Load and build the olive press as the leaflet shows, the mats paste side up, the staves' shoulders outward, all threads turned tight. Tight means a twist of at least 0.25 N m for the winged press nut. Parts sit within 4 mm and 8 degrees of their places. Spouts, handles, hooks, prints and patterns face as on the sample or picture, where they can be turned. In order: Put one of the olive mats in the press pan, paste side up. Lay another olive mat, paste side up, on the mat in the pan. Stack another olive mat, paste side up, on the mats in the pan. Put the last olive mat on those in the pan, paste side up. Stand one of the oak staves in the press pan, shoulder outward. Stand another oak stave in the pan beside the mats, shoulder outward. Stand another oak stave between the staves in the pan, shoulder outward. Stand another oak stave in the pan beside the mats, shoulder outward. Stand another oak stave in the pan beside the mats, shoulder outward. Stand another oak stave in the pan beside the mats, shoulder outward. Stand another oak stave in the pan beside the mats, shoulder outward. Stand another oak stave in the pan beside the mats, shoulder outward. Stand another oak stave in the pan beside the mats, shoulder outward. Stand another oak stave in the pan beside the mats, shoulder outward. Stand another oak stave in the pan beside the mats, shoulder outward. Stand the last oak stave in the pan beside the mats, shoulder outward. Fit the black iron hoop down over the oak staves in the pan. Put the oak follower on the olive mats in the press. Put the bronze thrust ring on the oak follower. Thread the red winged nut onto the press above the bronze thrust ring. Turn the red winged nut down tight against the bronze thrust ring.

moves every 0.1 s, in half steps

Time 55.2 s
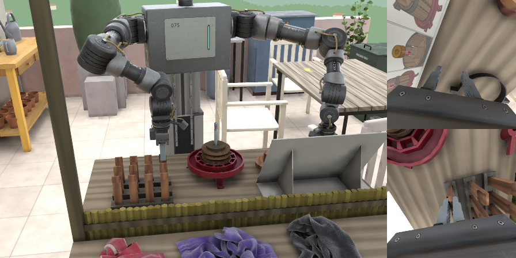C524 R471673563500600500511500401008e424569547 L634694589500600499466501594048e644580632

hold
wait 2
R500484500
R500468500
R503454501500506500500
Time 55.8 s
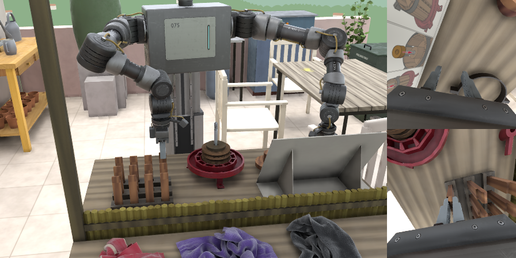C524 R471671563500600500510500401008e423566547 L634694589500600499466500594048e644580632

R505452501500514500500
R516454504500526500500
R528458504500534500500
R535460505500540500500
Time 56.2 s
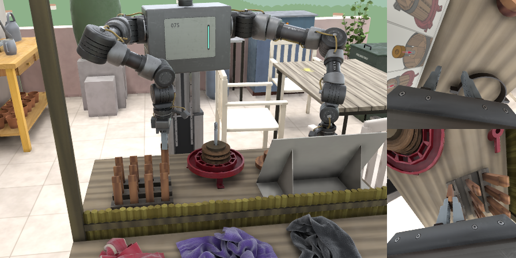C524 R473662564500600500498500400008e425560547 L634694589500600499466501594048e644580632

R539462507500540500500e540468502
R542464508501540502500
R543466507501540502500
R546466508500540500500
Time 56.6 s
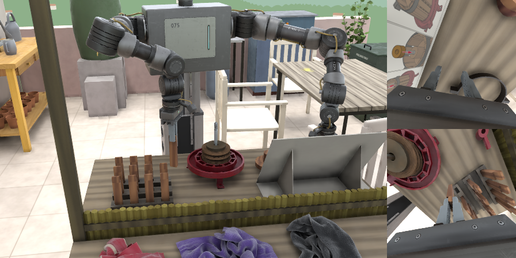C524 R482654565499600500467500406008e433554547 L634694589500600499466501594048e644580632

R546468508500540500500
R546468508500540500500
R548468507500542500500
R549468508500540500500
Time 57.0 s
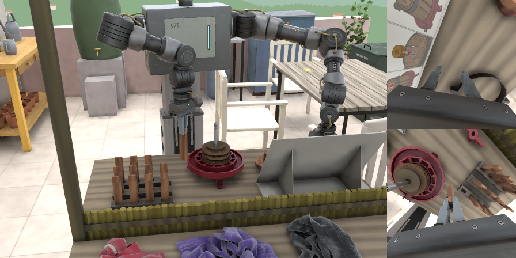C524 R492647567500600500441500419008e441550548 L634694589500600499466501594048e644580632

R550468510500540500500
R549468508498540501500
R549468508500540500500
R549468508500540500500
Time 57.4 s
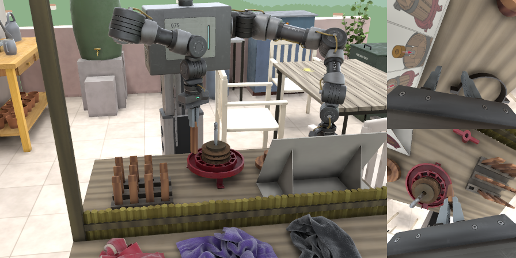C524 R502641569499600500421500439008e450547550 L634694589500600499466501594048e644580632

R549468508500540500500
R549470508500540500500e542474517
R549470508500540500500e544456523
R549468508499540498500e543458526
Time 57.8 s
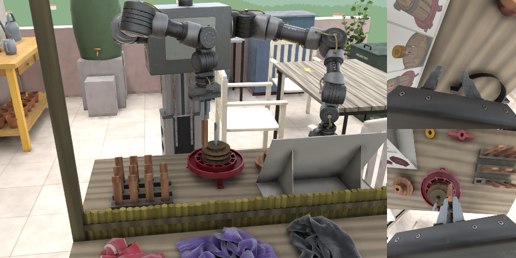C524 R512635570499600501407500463008e459541553 L634694589500600499466500594048e644580632

R549468508499540498500
R547470509500540500500
R546472508500540500500
R543480507500540500500
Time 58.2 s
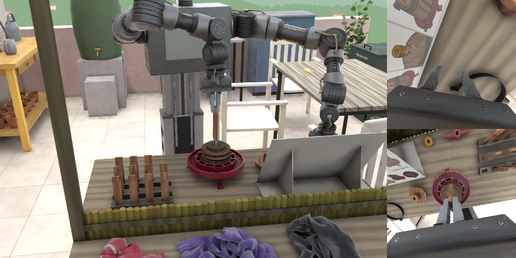C524 R522629572500600500400500491008e466537557 L634694589500600499466501594048e644580632

R536490507500540500500e533490517
R531500505500540500500e529488518
R526508505500540500500e527498514
R521518504500540500500e522516506
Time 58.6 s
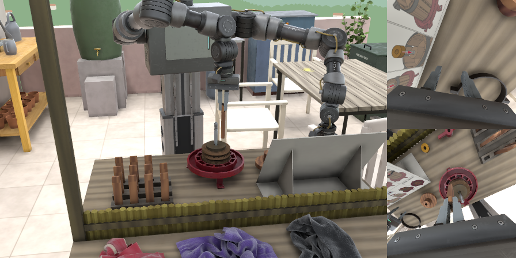C524 R529628573500600501402499519008e473536561 L634694589500600499466500594048e644580632

R518524503499540498500e519526501
R515530503499540498500e519530501
R513536502500540500500
R510540501500540500500
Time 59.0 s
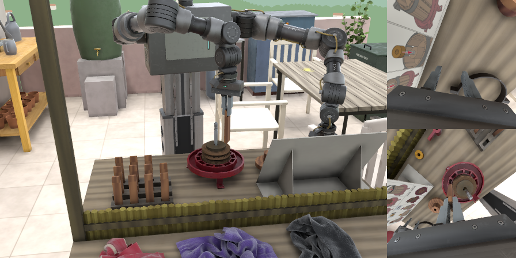C524 R532633573500600500410500543008e476542561 L634694589500600499466500594048e644580632

R508544502500540500500
R505548501500540500500
R502550499500540500500
R500554500500538500500
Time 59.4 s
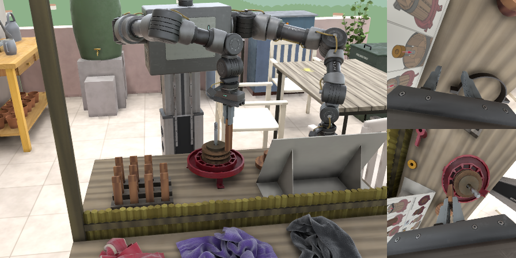C524 R533642574500600501425500567008e479551560 L634694589500600499466501594048e644580632

R500554500500534500500
R499548503500522500500
R498538501
R500522500
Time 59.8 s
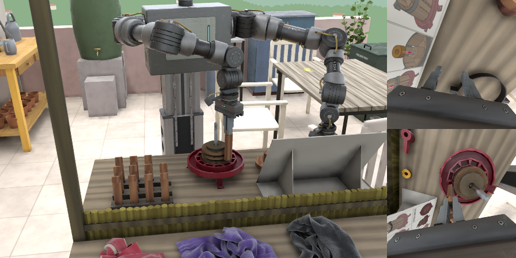C524 R533653574500600501440500580008e480559559 L634694589500600499466501594048e644580632

hold
hold
hold
hold
R495506499
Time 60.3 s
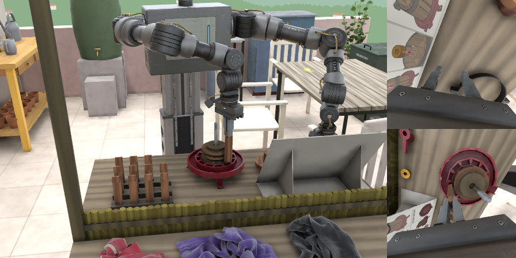C524 R533654574500600500440500580008e480560559 L634694589500600499466501594048e644580632

R492514498499500498500
R492522498
R496526498
R499530498
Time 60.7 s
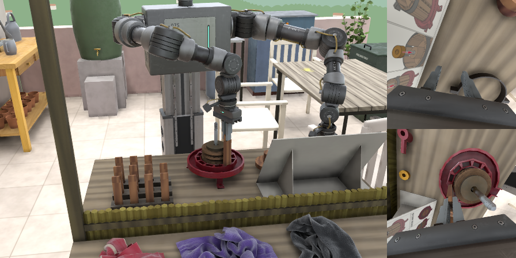C524 R532659573501600500440500580008e479563559 L634694589500600499466501594048e644580632

R501532502500500500516
R501522502
hold
hold
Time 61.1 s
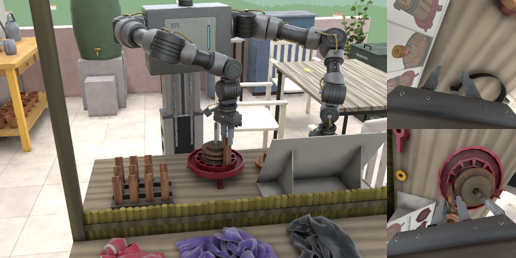C524 R532663573501600500440500580024e479566559 L634694589500600499466500594048e644580632

hold
hold
R499484498
R496466498e496468500
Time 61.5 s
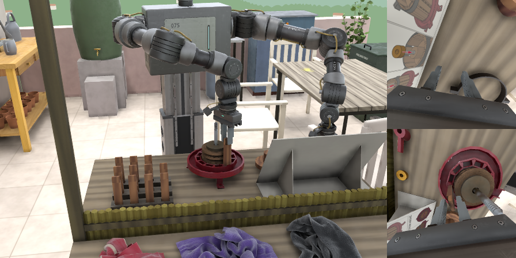C524 R532661573501600500440500580024e479566559 L634694589500600499466500594048e644580632

R488446491500506500500
R473436481500514500500
R446448460500520500500
R423472441500524500500
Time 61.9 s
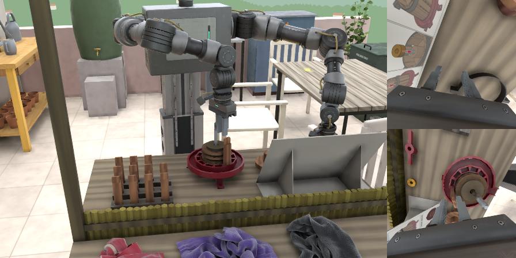C524 R525650568501600499448501586024e472557556 L634694589500600499466501594048e644580632

R411494432501524502500
R408506431501522502500
R408516431501520502500e413504474
R411520432500520500500
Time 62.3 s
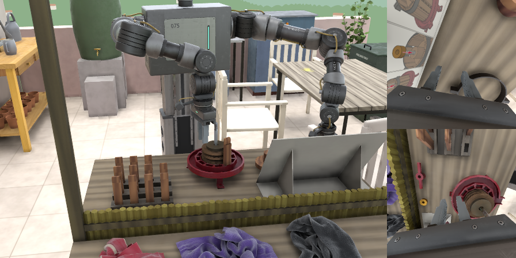C524 R507652554500600500462500593024e454557549 L634694589500600499466500594048e644580632

R412522433500518500500
R411526432500518500500
R411528432500520500500
R412532433500520500500
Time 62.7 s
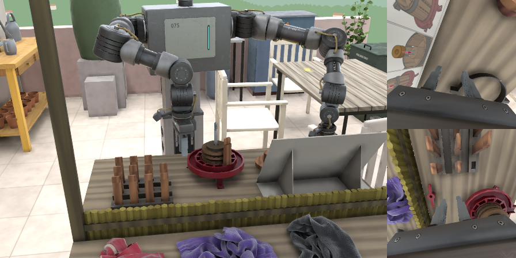C524 R489657540500600500475500597024e436560546 L634694589500600499466500594048e644580632

R416538436498520501500e436518498
R423544441498520501500
R448550459500516500500
R471556478500510500500
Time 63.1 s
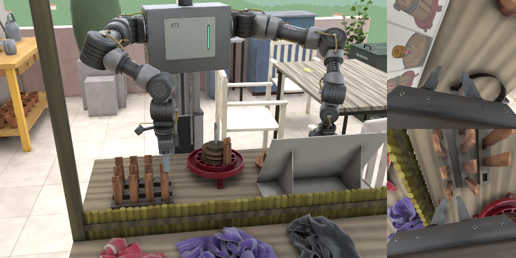C524 R475666530500600501487500599024e426565546 L634694589500600499466501594048e644580632

R489550493
R497540499
R501522502
hold
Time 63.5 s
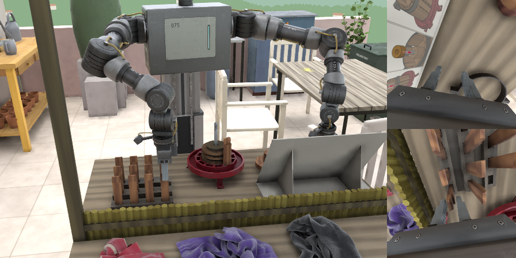C524 R475673529500600500488500599024e426571547 L634694589500600499466500594048e644580632

R500500500
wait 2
R496500498500502500500
R494500497500502500476
hold
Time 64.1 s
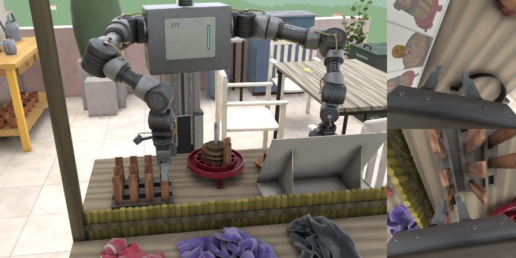C524 R474673529500600500489500599024e426571547 L634694589500600499466500594048e644580632

hold
hold
hold
hold
R500496500
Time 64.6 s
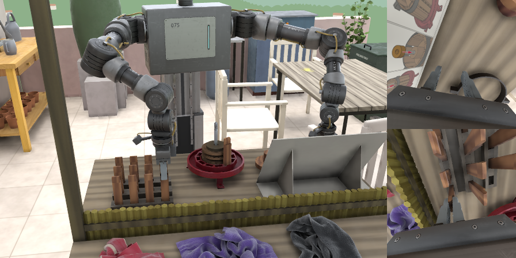C524 R474673529500600500489500599008e425571547 L634694589500600499466501594048e644580632

R500482500
R500468500
R500456500500494500500
R501452502500486500500
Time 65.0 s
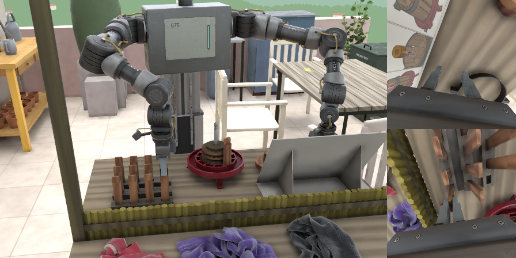C524 R474668529500600500488500599008e424568547 L634694589500600499466500594048e644580632

R507454508500474500500e503458501
R512458512500464500500
R518464519501460502500
R524468525501458502500
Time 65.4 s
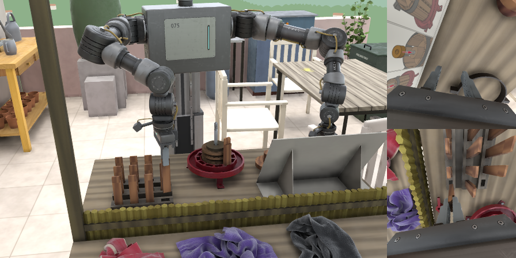C524 R476659531500600500466500594008e425560547 L634694589500600499466500594048e644580632

R529472529500458500500
R530474531500458500500
R531476533500460500500
R531476533502460499500
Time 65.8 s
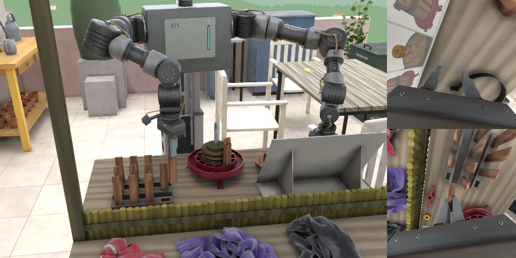C524 R482654537499600500440500580008e430556547 L634694589500600499466501594048e644580632

R531474533502460499500
R531474533500460500500e533472504
R532476535500458500500e531468505
R532476535500458500500e531474505
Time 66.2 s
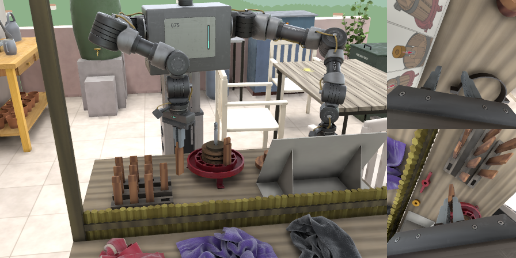C524 R489649544500600500420500560008e435550547 L634694589500600499466501594048e644580632

R531476533500460500500e529478506
R532474530500460500500
R530476531502460499500
R531476533502460499500
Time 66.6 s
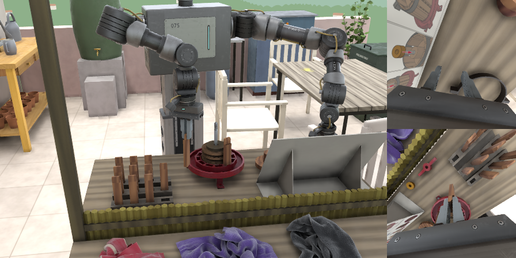C524 R495644550500600500406500535008e441546549 L634694589500600499466500594048e644580632

R531474533500460500500
R532474535500458500500
R531476533500460500500
R533476532500460500500
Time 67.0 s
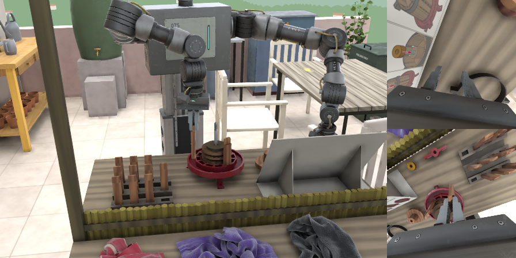C524 R501639557500600500400500507008e447541551 L634694589500600499466501594048e644580632

R531476533500460500500
R531474533500458500500
R531474533500458500500e533470517
R531476533500460500500
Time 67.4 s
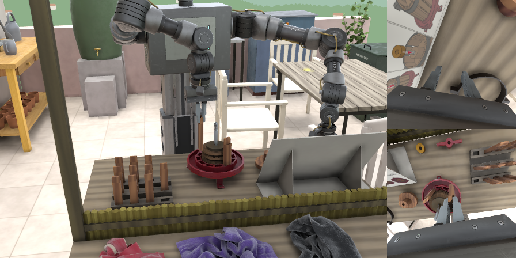C524 R508634563500600500402500478008e454536554 L634694589500600499466500594048e644580632

R530480531500460500500
R527486530502460499500
R523496524502460499500
R517510518500458500500
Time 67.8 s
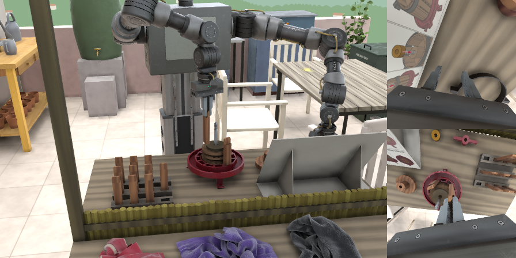C524 R513631569500600500411500455008e460533556 L634694589500600499466501594048e644580632

R512522512500458500500
R508530509499460498500
R506538506499460498500
R502542503500460500500
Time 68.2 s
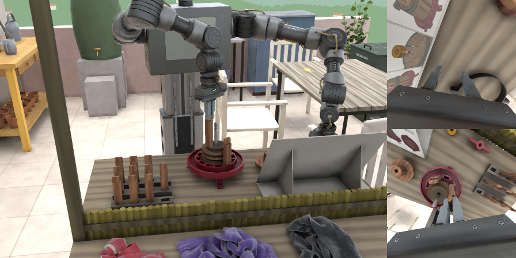C524 R516637571500600500430500429008e464536557 L634694589500600499466501594048e644580632

R500548500500460500500e518524499
R500548500500460500500
R498548501500462500500
R498546501500468500500
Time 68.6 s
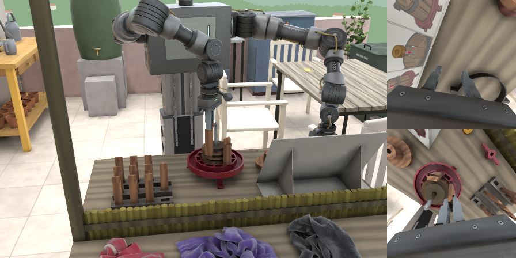C524 R516647571500600500453500412008e468542556 L634694589500600499466501594048e644580632

R500542500500482500500
R500536500
R500522500
R500508500499500498500
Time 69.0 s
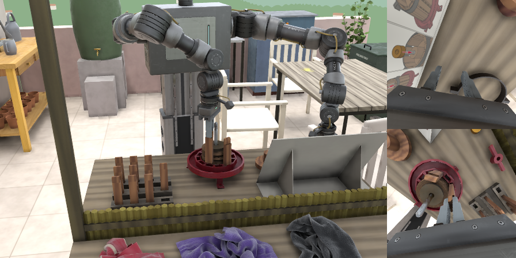C524 R516654571500600500460500408008e469547556 L634694589500600499466500594048e644580632

R500500500
hold
hold
R500506500501500502500
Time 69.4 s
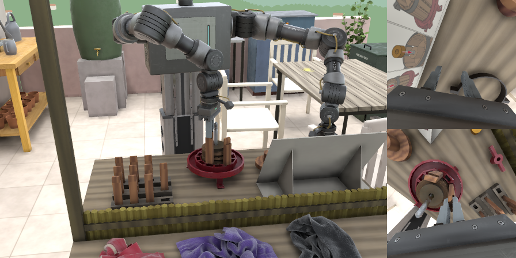C524 R516654571500600500460500408008e469547556 L634694589500600499466501594048e644580632

R503514501
R503522501501498502500
R501528502
R500530500
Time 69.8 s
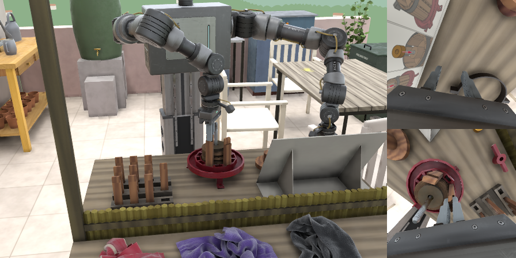C524 R516658571499600500461500408008e471551556 L634694589500600499466501594048e644580632

R500532500500500500516
R500520500
hold
hold
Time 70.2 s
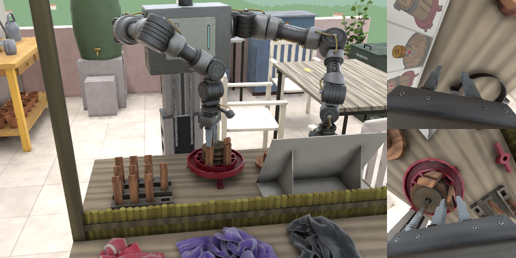C524 R516663571499600500461500408024e471554556 L634694589500600499466500594048e644580632

hold
hold
hold
hold
